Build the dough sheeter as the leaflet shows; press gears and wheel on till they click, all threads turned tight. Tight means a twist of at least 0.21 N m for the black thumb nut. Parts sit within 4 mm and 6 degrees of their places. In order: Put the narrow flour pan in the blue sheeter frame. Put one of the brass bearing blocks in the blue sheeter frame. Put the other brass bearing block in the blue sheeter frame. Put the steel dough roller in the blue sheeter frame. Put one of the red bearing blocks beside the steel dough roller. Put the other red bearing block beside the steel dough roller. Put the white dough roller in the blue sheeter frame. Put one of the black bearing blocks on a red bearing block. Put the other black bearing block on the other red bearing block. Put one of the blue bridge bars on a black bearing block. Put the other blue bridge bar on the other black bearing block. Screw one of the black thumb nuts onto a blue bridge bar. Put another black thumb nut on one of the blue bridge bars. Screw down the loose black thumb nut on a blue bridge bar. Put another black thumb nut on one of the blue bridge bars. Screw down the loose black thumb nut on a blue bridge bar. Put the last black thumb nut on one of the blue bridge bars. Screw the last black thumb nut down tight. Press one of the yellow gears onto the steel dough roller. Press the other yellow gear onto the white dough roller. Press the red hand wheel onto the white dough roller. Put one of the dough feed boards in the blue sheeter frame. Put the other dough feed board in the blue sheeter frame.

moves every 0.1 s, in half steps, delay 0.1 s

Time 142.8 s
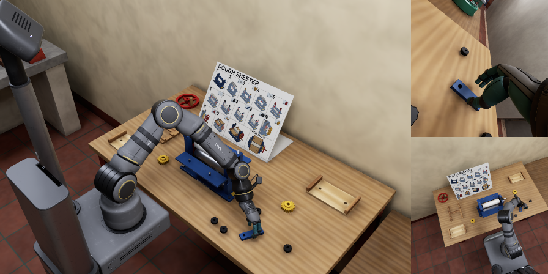C539 R531792484500600500534500406036t512515605i518563606m503564605e464691519

R502540501t500503500i500496500m500497500
R502528501t500506500i500494500m500495500
R502514501i500494500m500495500
Rt500505500i500494500m500495500
Rt500499500i500494500m500495500
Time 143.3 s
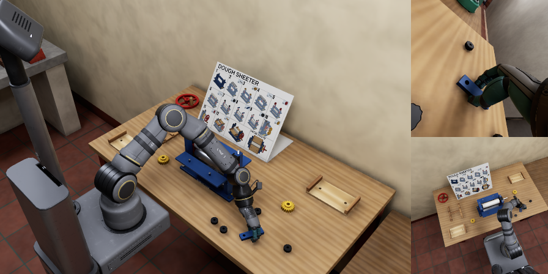C539 R532797484500600500533500406026t513520605i518558606m503559605e466695520

R498502499t500499500i500493500m500495500
Ri500493500m500495500
Ri500492499m500495500
R499502502m500494500
Rt501505499m500499499
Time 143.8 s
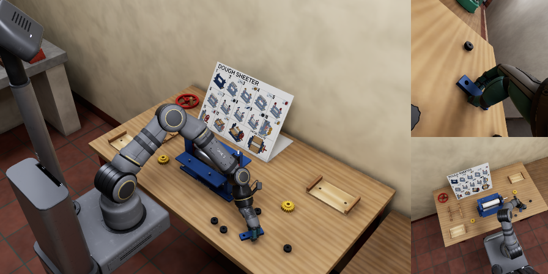C539 R531797484500600500533500406022t512518605i518552606m503552606e466695520

Rt501513497i499493497m500499498
Rt502519495i499490496m500498498
Rt502519495i499489496m500496498
R500488500i499488496
R499466502m501495498
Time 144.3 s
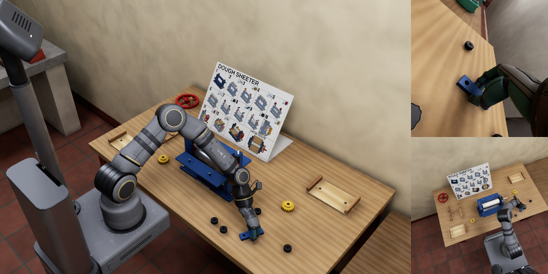C539 R531797484500600500533500406019t512521604i518552606m503553605e466695520

R499440512500498500500
R494422531500494500500
R490408556500486500500
R483398578500482500500
R481388591500476500500
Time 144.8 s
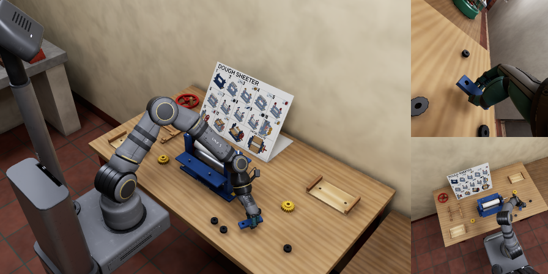C539 R530782491500600500539500408019t512521604i518552606m504553605e457685519

R478384599499472502500
R479384600499470502500
R478384601500468500500
R478386601500468500500
R476390605500470500500
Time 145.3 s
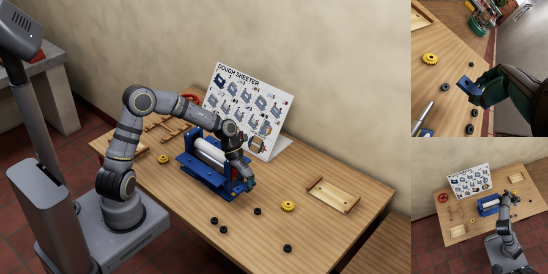C539 R525758512500600500557500418019t512520604i518552606m504553605e442673514

R472406609500472500500
R470430613500476500500
R470460605500482500500
R475486589499488502500
R482506564499492502500
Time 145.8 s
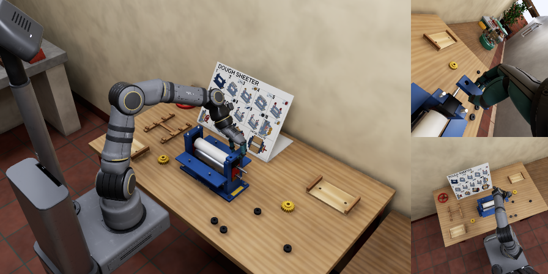C539 R519744534501600500570499429019t512520604i518552606m504553605e436670513

R491520536
R496524515
hold
R500508500
R501502498
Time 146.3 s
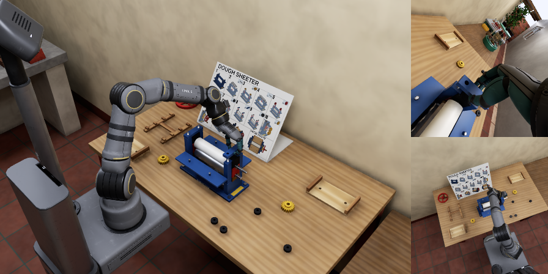C539 R518748539500600499571499430019t512520604i518552606m504553605e436672516

hold
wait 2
R501500498501500498500
R502502497
R502506497
R501510498
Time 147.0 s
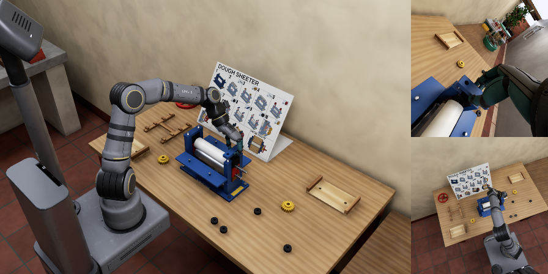C539 R518748539501600500571499430019t512520604i518552606m504553605e436672515

R501512498
R502512501
R503512500
R503512500
R501512498
